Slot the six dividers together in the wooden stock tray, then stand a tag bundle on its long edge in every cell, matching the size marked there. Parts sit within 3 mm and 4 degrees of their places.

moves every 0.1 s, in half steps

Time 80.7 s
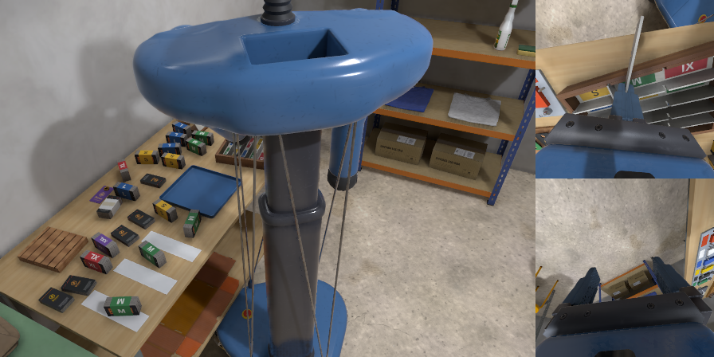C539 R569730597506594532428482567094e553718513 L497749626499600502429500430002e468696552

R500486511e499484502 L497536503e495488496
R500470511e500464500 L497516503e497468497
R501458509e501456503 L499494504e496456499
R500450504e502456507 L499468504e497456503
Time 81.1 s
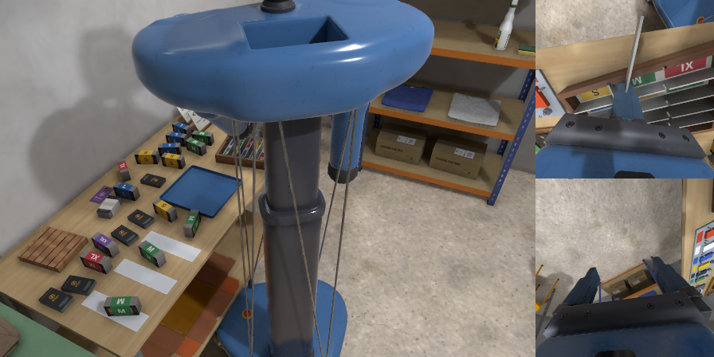C539 R569723599506595531428482567094e553712514 L497748626500600500429500430002e468691551

R500448500e500458504 L497452501500500500500e499456502
R500454496e500458500 L499454497e500456500
R500460496e500458496 L501460496e500458500
R501472498e497458490 L501470498e500458500
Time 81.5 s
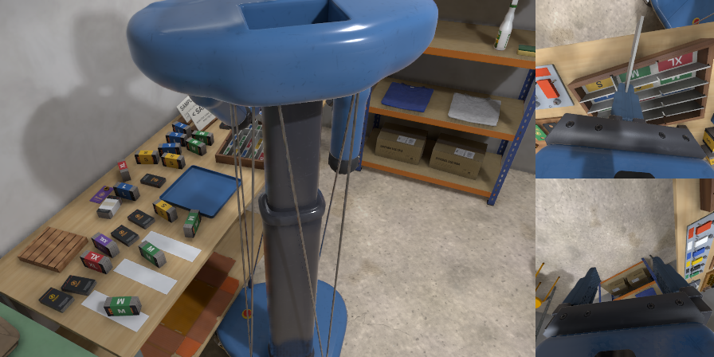C539 R569712598506595532428482567094e553703515 L497738626500600500429500430002e468681552

R500488500e497472490 L499486502e500472500
hold
hold
hold
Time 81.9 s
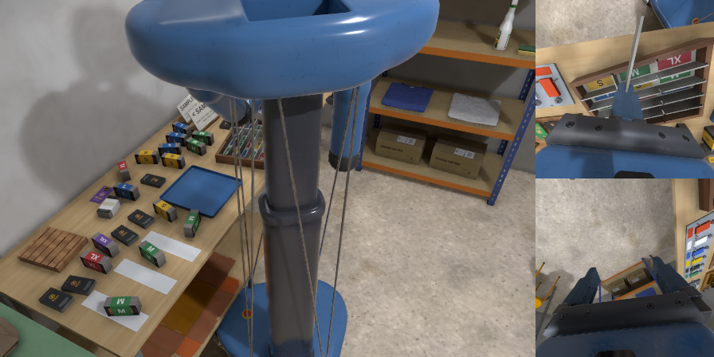C539 R569712598506595531428482567094e553699513 L496737626500600500429500430002e468678552

R500498500
hold
B499496507
B498489520
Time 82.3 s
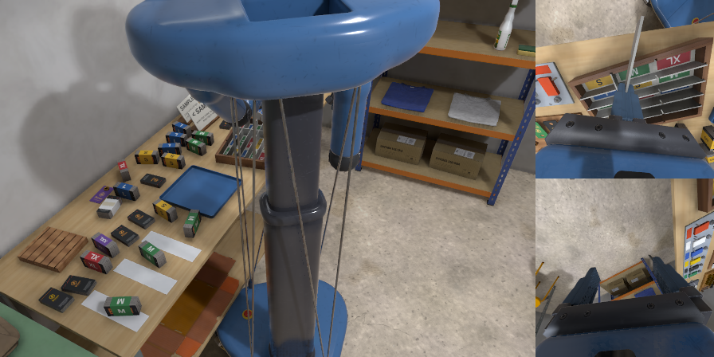C539 R568712599505595532427482566094e553699514 L495737626500600500430500429002e468678551

B496480535
L504500500 B495471548
B494465558
B494461565
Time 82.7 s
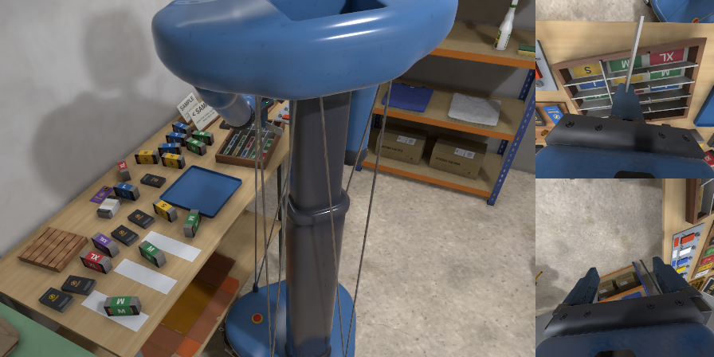C539 R563712608500595532417482553094e561699521 L487737623500600500442500419002e471678546

B494459569
B494459571
B494462568
B495465561
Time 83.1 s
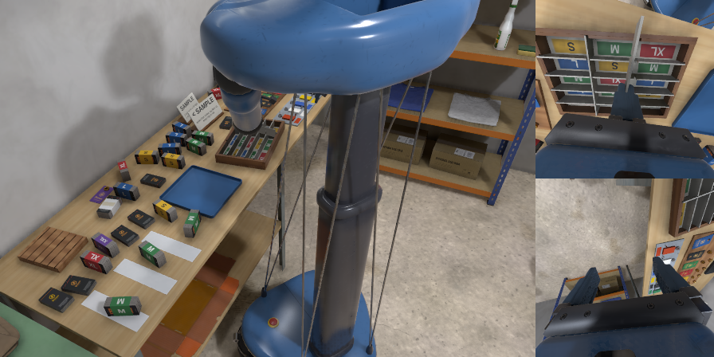C539 R554712619493595531408482535094e570699533 L477737618500600500460500408002e477678539

B496470552
B496477540
B497486525
B498494511
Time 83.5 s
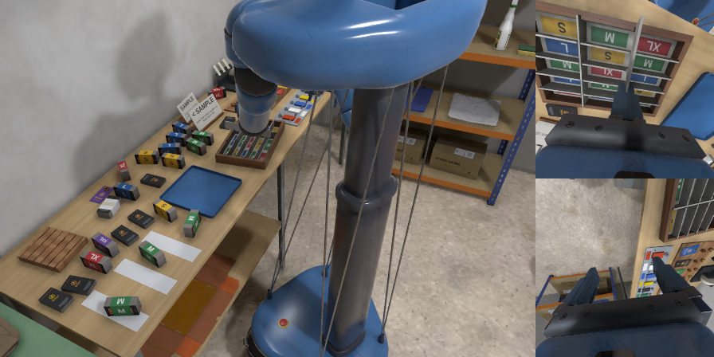C539 R549712624490595530405482525094e574699542 L472737615500600500471500404002e481678535

hold
hold
hold
hold
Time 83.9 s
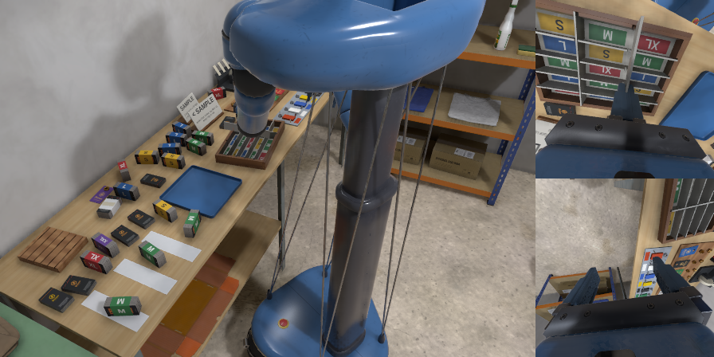C539 R548712624490595531405482524094e574699542 L471737614500600500471500404002e481678535

hold
L502512501
L502524501499500497500
L500526500
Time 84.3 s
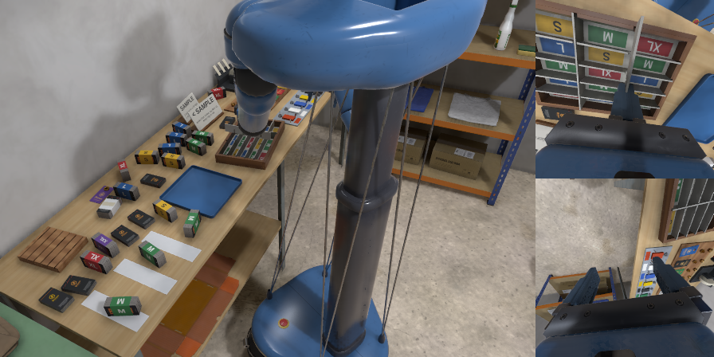C539 R549712624490595531405482525094e574699542 L472741615501600499471499404002e481678536

L498522499
L500516500500498500500
L502510501
L502504501500500500500
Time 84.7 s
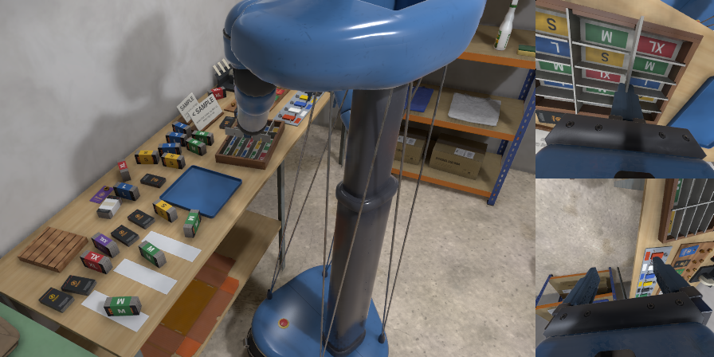C539 R548712624490595531405482525094e574699542 L472744614501600499471499404002e481677536

hold
hold
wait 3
L499498497
hold
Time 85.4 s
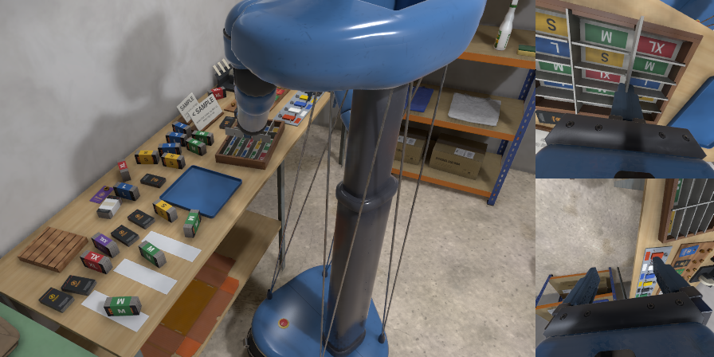C539 R548712624490595531405482525094e574699542 L472744614501600499471499404002e481677536

L498500499
hold
hold
L500506500500500494500
L500514500498500489500
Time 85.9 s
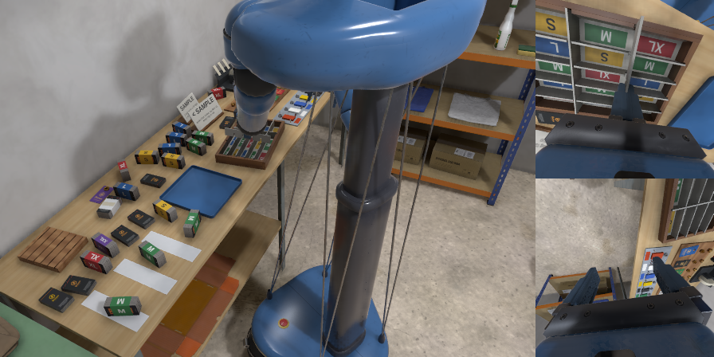C539 R548712624490595531405482525094e574699542 L471745614503600499471500404002e481677536

L500514500497500490500
L499510502498500493500
L500506500
hold
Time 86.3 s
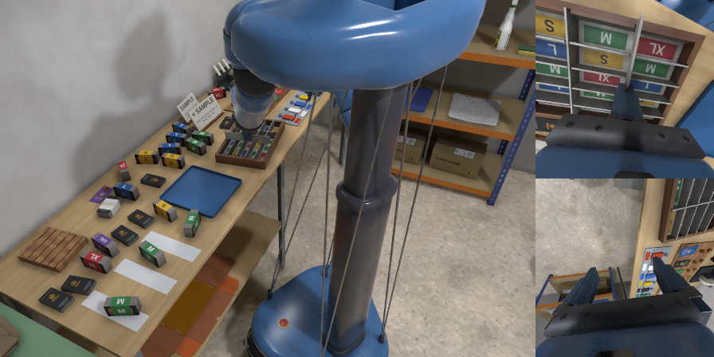C539 R548712624490595531405482525094e574699542 L471747614509600497471500404002e479675538

L501500498
hold
hold
L500506500
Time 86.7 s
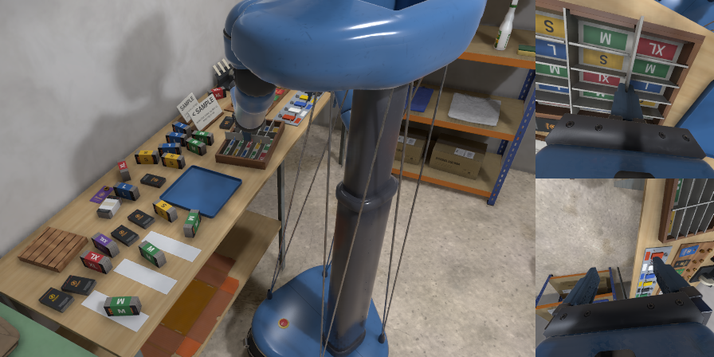C539 R548712624490595531405482525094e574699542 L471747614509600497471500404002e479675538

L500514500
L500516500
L501514498
L501512498
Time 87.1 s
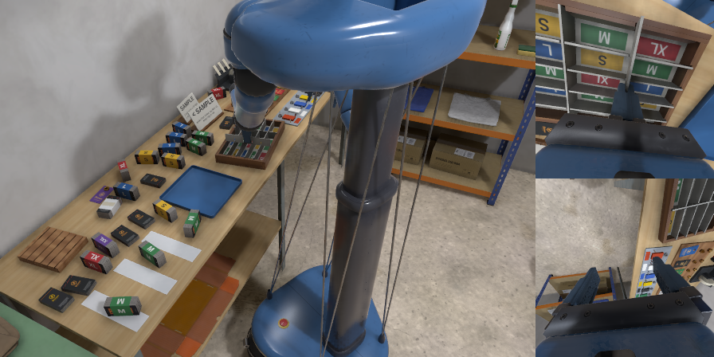C539 R548712624490595531405482525094e574699542 L471750614509600497471500404002e479674539

L500508500
L500506500
hold
hold
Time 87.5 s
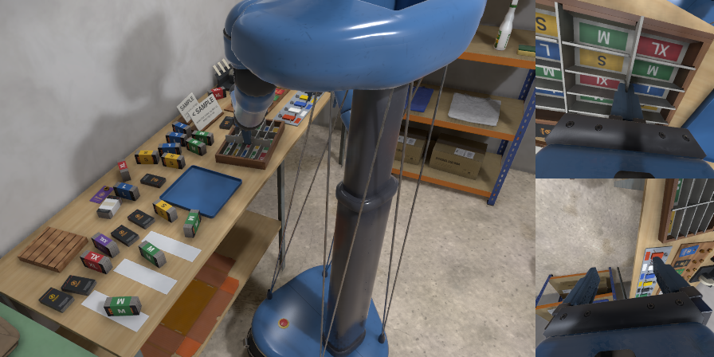C539 R548712624490595531405482525094e574699542 L471751614509600497471500404002e479674539

hold
L501510498
L501520498
L501524498
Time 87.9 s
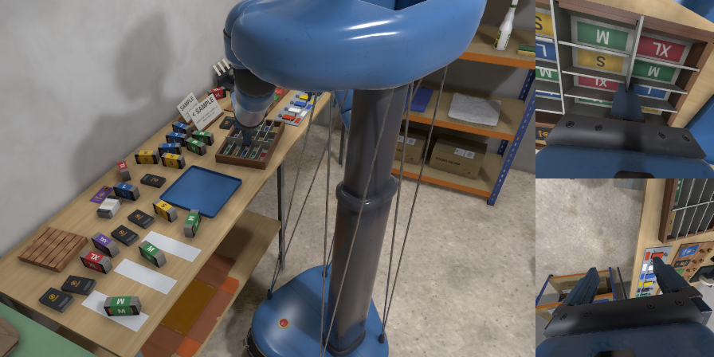C539 R548712624490595531405482525094e574699542 L472754614509600497471500404002e479674540

L501522498
L498518499
L500514500
L501510498
